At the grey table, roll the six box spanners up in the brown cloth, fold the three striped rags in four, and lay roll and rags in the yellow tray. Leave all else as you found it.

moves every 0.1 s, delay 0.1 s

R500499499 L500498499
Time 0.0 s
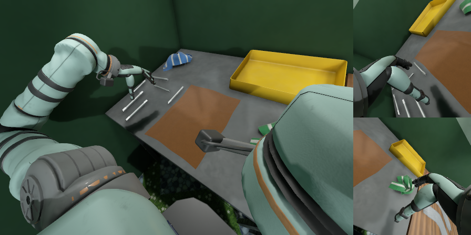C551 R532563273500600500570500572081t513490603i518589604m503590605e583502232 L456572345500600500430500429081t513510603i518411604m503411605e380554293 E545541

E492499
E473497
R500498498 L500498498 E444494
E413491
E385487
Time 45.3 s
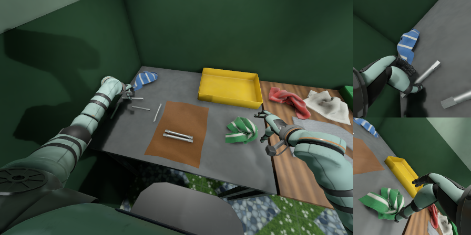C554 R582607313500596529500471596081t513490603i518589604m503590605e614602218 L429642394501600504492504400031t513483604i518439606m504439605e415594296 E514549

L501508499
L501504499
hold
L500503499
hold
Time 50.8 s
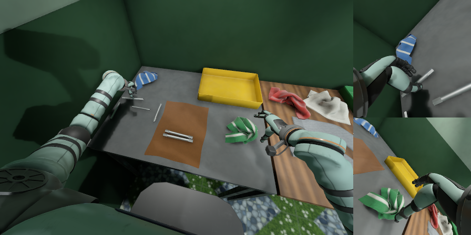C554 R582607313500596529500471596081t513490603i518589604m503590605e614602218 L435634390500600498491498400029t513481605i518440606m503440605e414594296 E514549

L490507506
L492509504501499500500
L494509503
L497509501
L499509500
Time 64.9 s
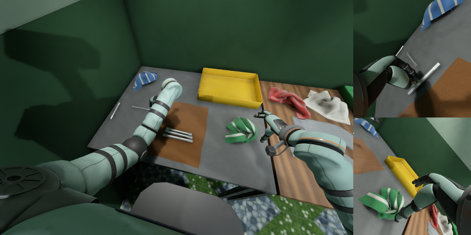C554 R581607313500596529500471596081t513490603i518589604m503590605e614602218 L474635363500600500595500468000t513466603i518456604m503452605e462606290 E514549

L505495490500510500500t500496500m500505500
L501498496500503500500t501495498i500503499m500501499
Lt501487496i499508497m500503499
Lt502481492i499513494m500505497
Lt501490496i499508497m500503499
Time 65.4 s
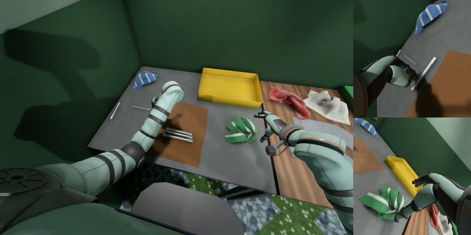C554 R582607313500596529500471596081t513490603i518589604m503590605e614602218 L477633359500600500589500454000t512464604i518457605m503456604e460609287 E514549

Lt502494498i499504499
Lt501507502i499490503m501506493
Lt500522504i499472503m502511477
Lt498541501i499462500m502507465
Lt499536499i497466497m501501470
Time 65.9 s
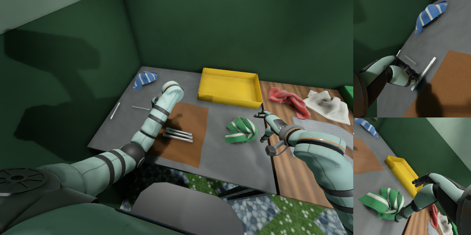C554 R581607313500596530500470596081t513490603i518589604m503590605e614602218 L477633359500600500589500454001t513469606i517448608m504463596e460609287 E514549

Lt502525497i496480496m500496480
Lt502515496i497488496
Lt501509498m500499497
Lm500500499
Lt500494500i499503500
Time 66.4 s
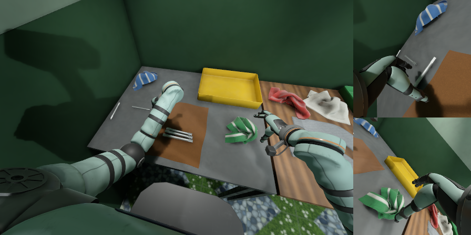C554 R581607313500596529500471596081t513490603i518589604m503590605e614602218 L477633359500600500589500454056t513508604i513415605m505464563e460609286 E514549

L498500501500498500500t500489497i499509494
L496501503500495500500t500486491i500511490
L493502506500492500500t500487487i500508488
L491503509500490500500t500489489i500508489
L491503509500489500500t501489494i501510494
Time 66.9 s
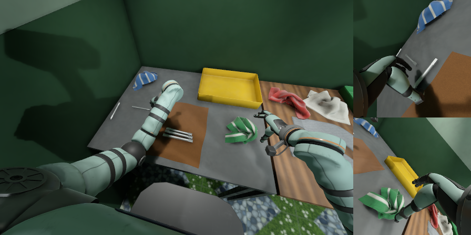C554 R581607313500596530500471596081t513490603i518589604m503590605e614602218 L475634361500600500592500461036t513494597i513428597m505464562e461608288 E514549

L492503508500489500500t501489498i501510497
L493502506501492500500t501495499i501505499
L495500503501495500500t500498500i501505500
L498499501
Li500503500
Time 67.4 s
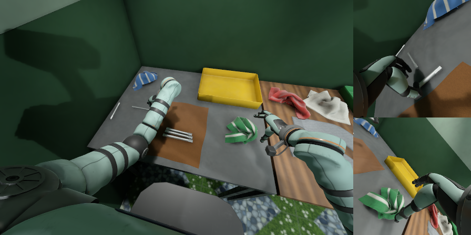C554 R581607313500596529500471596081t513490603i518589604m503590605e614602218 L471636365500600500597500477019t514483590i514439591m505464562e463604292 E514549

Lt500498500
Lt501496500
Lt500498499i500503499
Lt500498499i500501500
Lt500498499i500503499
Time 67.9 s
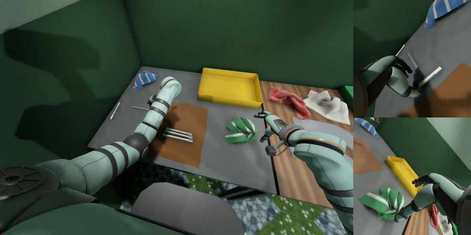C554 R581607313500596529500471596081t513490603i518589604m503590605e614602218 L472636365500600500597500477014t514480590i514443591m505464562e463604292 E514549

Lt500500501i500499500
Lt500500501i500499501
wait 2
L499500499
L499503499
L498506499
L498509499
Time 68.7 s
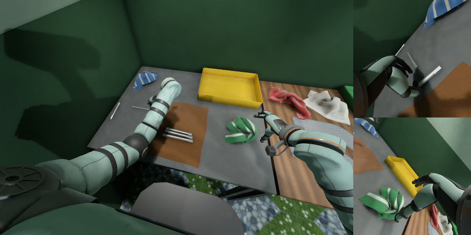C554 R581607313500596529500471596081t513490603i518589604m503590605e614602218 L471638365500600500597500477013t514479591i514442592m505464562e463604292 E514549

L499510498
L499511498
L498510499
L498509499
L499508499
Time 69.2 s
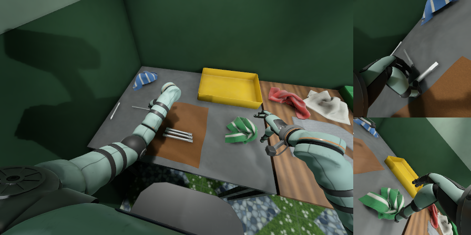C554 R581607313500596529500471596081t513490603i518589604m503590605e614602218 L471644365500600500597500477013t514479591i514442592m505464562e461605292 E514549

L499506499
L499505499e496498504
L500505499
L500503499
L499501499
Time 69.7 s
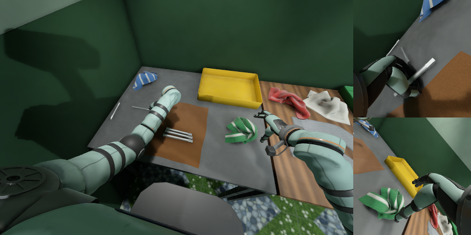C554 R581607313500596529500471596081t513490603i518589604m503590605e614602218 L471648365500600500597500477013t514479591i514442592m505464562e460605293 E514549

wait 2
Lt500497500i500503500
Lt501495500i501505500
hold
Li500505500
Li500505500
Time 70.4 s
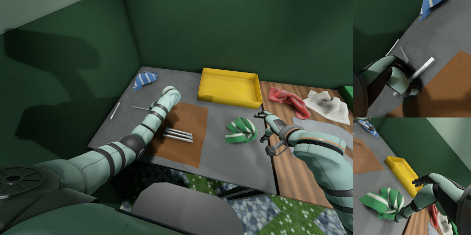C554 R581607313500596529500471596081t513490603i518589604m503590605e614602218 L471648365500600500597500477007t515475591i515446592m505464562e459605293 E514549

Lt500498500i500505500
Lt499502499i500501499
Lt500499498i501502498m500499499
Lt500498498i501503498m500500497
hold
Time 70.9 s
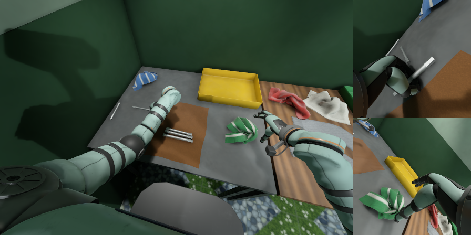C554 R582607313500596529500471596081t513490603i518589604m503590605e614602218 L471649365500600500597500477005t515475590i515450591m505464561e460605293 E514549

Lt500497499i500503499m500500497
Lt501496499i500503499m500500497
hold
Lm500500497
L499498499
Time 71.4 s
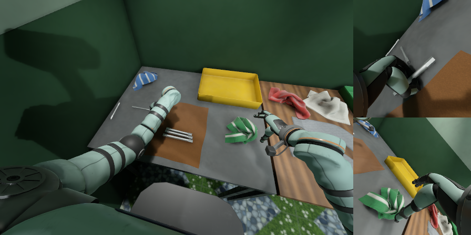C554 R581607313500596530500470596081t513490603i518589604m503590605e614602218 L471648365500600500597500477004t515474590i515451591m505464557e459605293 E514549

L499496499
L500494499i500503500m500499499
L500493499
L499491500
L499490499t500496499i501504498m500500499
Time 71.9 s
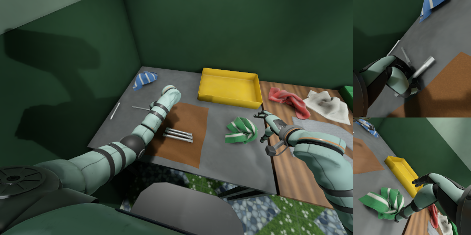C554 R581607313500596529500471596081t513490603i518589604m503590605e614602218 L471647365500600500597500477004t515473590i515451592m505463555e460605292 E514549

L499490499
L500490499
L500490499
L499490500
L499490500
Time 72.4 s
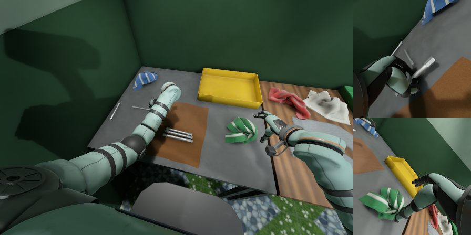C554 R581607313500596529500471596081t513490603i518589604m503590605e614602218 L471642365500600500597500477003t515473590i516452592m505463554e461605292 E514549

L499492499
L499494499
L499495499
hold
hold
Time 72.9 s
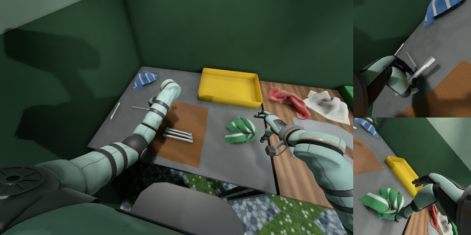C554 R581607313500596529500471596081t513490603i518589604m503590605e614602218 L471639365500600500597500477003t515473590i516452592m505463554e462604292 E514549

hold
L501498498500502500500
L502497496500504500500
L504497493500507500500
L505496491500510500500
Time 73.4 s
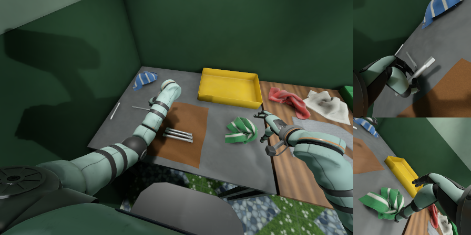C554 R581607313500596529500471596081t513490603i518589604m503590605e614602218 L472638364500600500596500473003t515473590i516452592m505463554e462605291 E514549

L507495489500512500500
L508495488500513499500e489508492
L507495488499514499500
L507495489499514500500
L508495489500514500500
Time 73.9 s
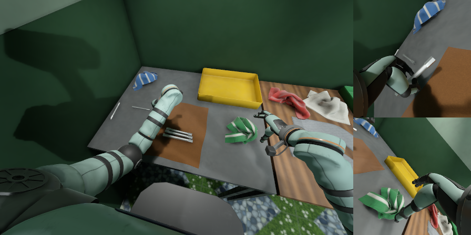C554 R581607313500596529500471596081t513490603i518589604m503590605e614602218 L476636358500600500587500450003t515473590i516452592m505463554e457610286 E514549

L507495488500513500500
L507495488500513500500
L508495489500514500500
L508495489500514500500
L507495489500514499500e486503498
